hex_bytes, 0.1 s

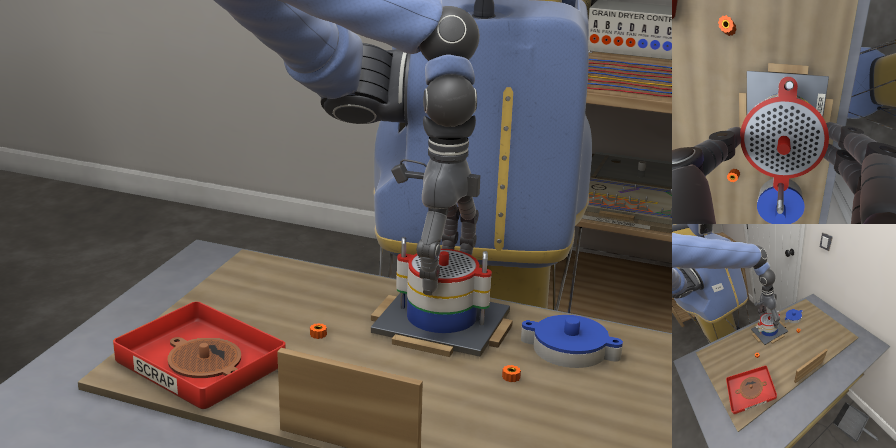R 161 755 1529, 0 100 -1, 41 1 91, 101, tips 0 -64 176, 15 60 178, -15 60 178. Base. Camera 874, 0 41 91, 100 1 0

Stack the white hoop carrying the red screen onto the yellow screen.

8008028178008008006CD80073980080089D8008008A4802800800800
